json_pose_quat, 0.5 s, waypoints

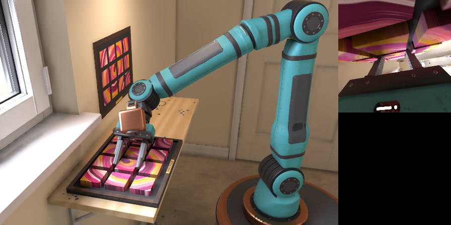R 622 263 870, 17 76 -63, -97 22 0, 58. Camera 495 991 1372, 1 -91 -42, -100 -1 0
{"arm": {"position": [0.622, 0.263, 0.870], "rotation": [0.337, -0.562, 0.706, 0.269], "gripper": 0.058}}

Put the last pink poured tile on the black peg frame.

{"arm": {"position": [0.619, 0.259, 0.900], "rotation": [0.335, -0.565, 0.704, 0.270], "gripper": 0.085}}
